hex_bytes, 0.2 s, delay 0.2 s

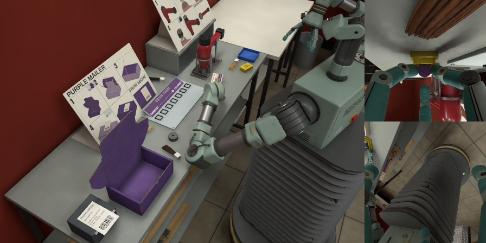R 560 812 1346, -33 90 -30, 91 22 -35, 142, tips 0 -82 147, 71 41 147, -71 41 147. L 164 1012 1243, 13 62 77, -91 38 -15, 27, tips 0 18 147, 16 -10 147, -24 -14 147. Base. Camera 1849, 0 70 71, 100 0 0

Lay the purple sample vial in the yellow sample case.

800800800800800800000800800800800800800800800800800800800800800800D548007F18017DF8237F2800800800800800800
